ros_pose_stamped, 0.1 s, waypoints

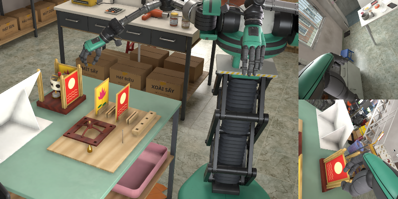R 67 -756 243, -13 -22 -97, 50 -85 13, 22, tips 15 28 124, 24 65 126, 6 66 125, -10 40 66, -22 40 60. L 488 -92 482, 0 0 -100, -100 0 0, 96, tips 15 12 123, 21 -106 124, 4 -106 125, -13 -107 122, -28 -104 102. Base. Camera 1775 -304 1056, -86 -8 -50, -11 99 3
right_pose: {position: {x: 0.0673, y: -0.7561, z: 0.2434}, orientation: {x: 0.958, y: 0.255, z: -0.092, w: 0.090}}
right_gripper: {position: 0.0224}
right_thumb: {thumb_x: 0.0153, thumb_y: 0.0281, thumb_z: 0.1245}
right_index: {index_x: 0.0241, index_y: 0.0653, index_z: 0.1258}
right_middle: {middle_x: 0.0059, middle_y: 0.0656, middle_z: 0.1250}
right_ring: {ring_x: -0.0101, ring_y: 0.0404, ring_z: 0.0661}
right_little: {little_x: -0.0216, little_y: 0.0395, little_z: 0.0595}
left_pose: {position: {x: 0.4881, y: -0.0916, z: 0.4824}, orientation: {x: 0.707, y: -0.707, z: -0.001, w: 0.002}}
left_gripper: {position: 0.0960}
left_thumb: {thumb_x: 0.0150, thumb_y: 0.0120, thumb_z: 0.1231}
left_index: {index_x: 0.0211, index_y: -0.1057, index_z: 0.1242}
left_middle: {middle_x: 0.0039, middle_y: -0.1062, middle_z: 0.1253}
left_ring: {ring_x: -0.0126, ring_y: -0.1069, ring_z: 0.1215}
left_little: {little_x: -0.0282, little_y: -0.1044, little_z: 0.1022}
base: {forward: 0.0000, left: 0.0000, turn_left: 0.000}

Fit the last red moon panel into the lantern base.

right_pose: {position: {x: 0.0777, y: -0.7359, z: 0.2403}, orientation: {x: 0.973, y: 0.204, z: -0.080, w: 0.077}}
right_gripper: {position: 0.0220}
right_thumb: {thumb_x: 0.0155, thumb_y: 0.0288, thumb_z: 0.1245}
right_index: {index_x: 0.0241, index_y: 0.0649, index_z: 0.1258}
right_middle: {middle_x: 0.0059, middle_y: 0.0652, middle_z: 0.1250}
right_ring: {ring_x: -0.0101, ring_y: 0.0403, ring_z: 0.0659}
right_little: {little_x: -0.0214, little_y: 0.0395, little_z: 0.0595}
left_pose: {position: {x: 0.4886, y: -0.0918, z: 0.4825}, orientation: {x: 0.707, y: -0.707, z: 0.000, w: 0.000}}
base: {forward: -0.0002, left: 0.0001, turn_left: 0.000}
